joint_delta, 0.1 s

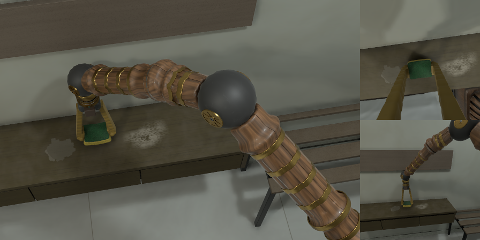R joints -44 49 81 0 50 45, 753 699 44, 0 0 -100, -3 -100 0, 81. Camera -143 636 1686, 47 -12 -87, -21 -98 2

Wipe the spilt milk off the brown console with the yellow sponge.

R499501498498504502499
